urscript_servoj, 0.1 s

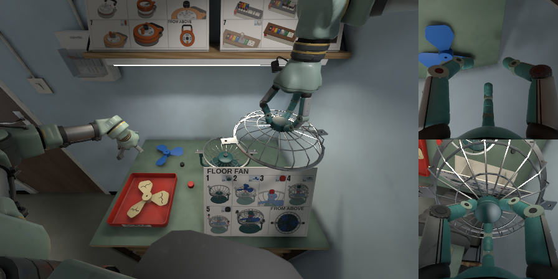R joints 136 21 -115 90 -81 105 -62, 468 -101 1329, 0 -1 -100, -6 -100 1, 41, tips 0 -29 146, 25 14 145, -25 14 145. L joints 95 69 -115 93 -137 65 148, 556 530 1019, 42 26 -87, -60 80 -5, 56, tips 0 36 147, 31 -18 147, -31 -18 147. Torso joints 498. Base. Head 13 41. Camera 112 19 1541, 74 17 -66, 22 -98 0
servoj([2.3782, 0.3713, -2.0156, 1.5774, -1.4115, 1.8244, -1.0737]) # right
rq_move(182) # right
set_thumb([0.000, -0.029, 0.146]) # right
set_index([0.025, 0.014, 0.145]) # right
set_middle([-0.025, 0.014, 0.145]) # right
servoj([1.6582, 1.2015, -2.0054, 1.6285, -2.3866, 1.1296, 2.5843]) # left
rq_move(154) # left
set_thumb([0.000, 0.036, 0.147]) # left
set_index([0.031, -0.018, 0.147]) # left
set_middle([-0.031, -0.018, 0.147]) # left
set_torso([0.498])
set_base([0.000, 0.000, 0.0000])
set_head([0.2232, 0.7105])

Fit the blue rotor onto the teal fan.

servoj([2.3820, 0.3710, -2.0131, 1.5813, -1.4102, 1.8247, -1.0697]) # right
rq_move(209) # right
set_thumb([-0.001, -0.001, 0.132]) # right
set_index([-0.007, -0.005, 0.125]) # right
set_middle([0.009, -0.006, 0.122]) # right
servoj([1.6594, 1.2054, -2.0056, 1.6318, -2.3878, 1.1300, 2.5841]) # left
rq_move(155) # left
set_thumb([0.000, 0.036, 0.146]) # left
set_base([-0.009, 0.013, -0.0794])
set_head([0.2214, 0.7100])
